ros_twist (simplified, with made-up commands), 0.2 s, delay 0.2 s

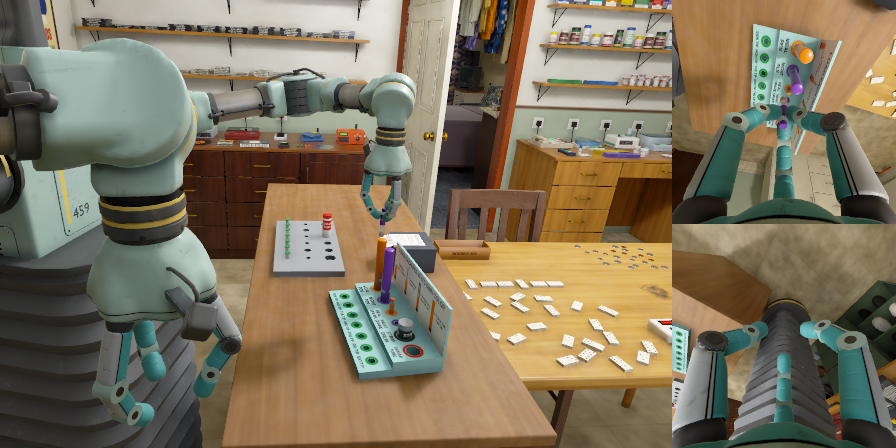R 391 -322 302, 1 0 -100, -95 -32 -1, 43, tips 0 -29 147, 26 15 147, -25 15 146. L 541 301 253, 0 0 -100, 46 89 0, 6, tips 0 10 146, 10 -5 146, -11 -6 146. Base. Camera 579 -617 592, -14 92 -37, 98 17 4

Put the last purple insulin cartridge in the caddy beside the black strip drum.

right_twist: {linear: {x: 0.000, y: -0.002, z: -0.001}, angular: {x: 0.00, y: 0.00, z: 0.00}}
right_gripper: {position: 0.043}
right_thumb: {thumb_x: 0.000, thumb_y: 0.000, thumb_z: 0.000}
right_index: {index_x: 0.000, index_y: 0.000, index_z: 0.000}
right_middle: {middle_x: 0.000, middle_y: 0.000, middle_z: 0.000}
left_twist: {linear: {x: 0.074, y: -0.100, z: -0.095}, angular: {x: 0.01, y: 0.02, z: 0.59}}
left_gripper: {position: 0.000}
left_thumb: {thumb_x: 0.000, thumb_y: 0.000, thumb_z: 0.000}
left_index: {index_x: 0.000, index_y: 0.000, index_z: 0.000}
left_middle: {middle_x: 0.000, middle_y: 0.000, middle_z: 0.000}
cmd_vel: {linear: {x: 0.000, y: 0.000}, angular: {z: 0.00}}
